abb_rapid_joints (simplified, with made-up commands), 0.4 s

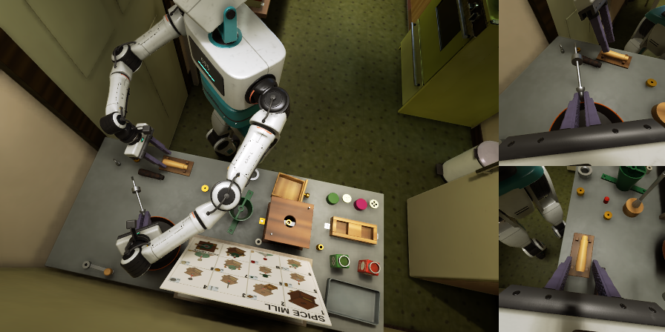R joints 66 13 -72 80 -91 88 -69, 412 46 887, -30 32 -90, 73 68 0, 50. L joints 74 29 -69 32 -68 95 -102, 580 223 913, -16 -65 -74, -97 23 0, 11. Torso joints 383. Base. Camera 408 559 1866, -25 -28 -93, -82 57 5
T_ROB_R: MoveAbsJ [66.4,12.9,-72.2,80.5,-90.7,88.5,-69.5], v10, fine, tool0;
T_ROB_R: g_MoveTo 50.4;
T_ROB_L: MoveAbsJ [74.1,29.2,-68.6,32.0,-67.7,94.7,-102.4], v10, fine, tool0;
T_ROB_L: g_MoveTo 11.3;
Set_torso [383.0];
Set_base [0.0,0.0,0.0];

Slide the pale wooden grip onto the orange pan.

T_ROB_R: MoveAbsJ [63.6,12.4,-74.3,81.1,-93.6,85.1,-68.1], v100, fine, tool0;
T_ROB_L: MoveAbsJ [74.1,29.4,-68.5,32.0,-67.4,94.9,-102.5], v10, fine, tool0;
T_ROB_L: g_MoveTo 0.2;
Set_base [-0.1,0.1,0.0];
